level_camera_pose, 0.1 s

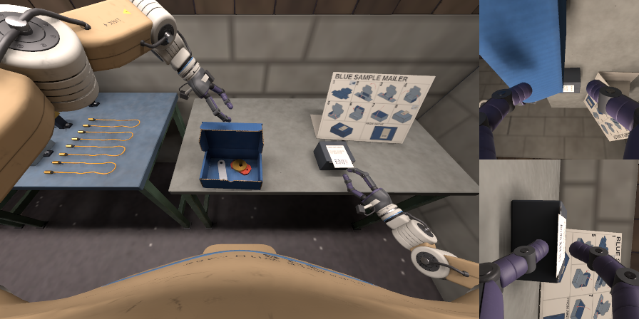R 416 530 308, -34 13 93, 0 -99 13, 19, tips 0 -18 146, 0 17 147. L -37 337 435, 61 79 -7, 6 5 100, 52, tips 0 35 146, 0 -34 147. Base. Head 0 54. Camera 1411, 0 81 58, 100 0 0
R604632327466513593500401513019t500500500i500500500 L491584359561579493506505600052t500500500i500500500 B500500500 E500500

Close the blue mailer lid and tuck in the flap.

L490587357561579493505505600052
